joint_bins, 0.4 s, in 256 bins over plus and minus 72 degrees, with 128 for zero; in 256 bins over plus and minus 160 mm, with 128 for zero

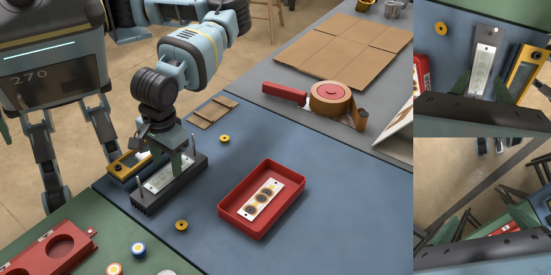R joints 140 47 -85 127 -71 96 -98, 394 -177 157, 0 0 -100, 0 100 0, 110. L joints 135 39 -101 99 -82 85 -5, 537 187 65, 0 0 -100, -91 -42 0, 52. Torso joints 297. Base. Camera 1181 37 715, -70 27 -66, 40 91 -5

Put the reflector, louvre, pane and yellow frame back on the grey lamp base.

129 128 128 128 129 128 128 255 136 133 128 153 132 128 147 182 126 128 128 128
